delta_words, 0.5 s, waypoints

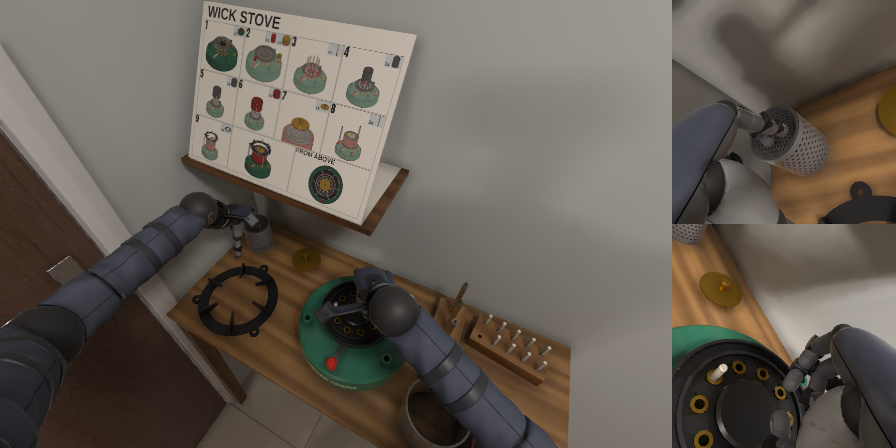R 56 613 357, -1 99 10, -11 -10 99, 9, tips 17 30 107, 18 64 108, 6 43 74, -10 40 66, -22 39 59. L -236 639 565, 0 100 0, -22 0 -98, 94, tips 15 8 124, 24 -102 126, 6 -102 126, -10 -40 66, -22 -39 60. Base. Camera 770, 0 72 69, 100 0 0

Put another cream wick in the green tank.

R right 186 up 22 near 24 cw 32 close 1t500500500i500500500m500500500r500500500l500500500 L right 0 tipaway 0 close 1t500500500i500500500m500499500r499500500l500500500 B500500500
